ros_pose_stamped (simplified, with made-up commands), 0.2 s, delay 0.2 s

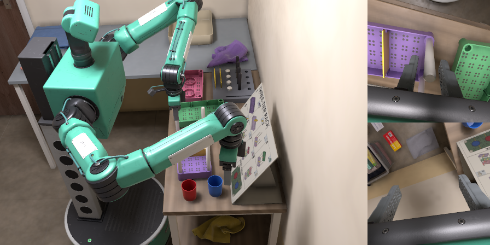R 636 -396 339, -1 0 -100, 6 100 0, 88. L 385 34 169, 0 0 -100, -19 98 0, 32. Base. Camera 677 -1195 1269, -15 72 -67, 99 15 -7
right_pose: {position: {x: 0.6358, y: -0.3962, z: 0.3386}, orientation: {x: -0.031, y: -1.000, z: 0.002, w: 0.003}}
right_gripper: {position: 0.0880}
left_pose: {position: {x: 0.3850, y: 0.0343, z: 0.1686}, orientation: {x: 0.096, y: -0.995, z: 0.001, w: 0.002}}
left_gripper: {position: 0.0317}
base: {forward: 0.0000, left: 0.0000, turn_left: 0.000}

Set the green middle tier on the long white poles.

right_pose: {position: {x: 0.6358, y: -0.3963, z: 0.3386}, orientation: {x: -0.031, y: -1.000, z: 0.002, w: 0.003}}
left_pose: {position: {x: 0.3872, y: 0.0371, z: 0.2207}, orientation: {x: 0.078, y: -0.997, z: 0.001, w: 0.003}}
base: {forward: 0.0002, left: 0.0000, turn_left: 0.000}
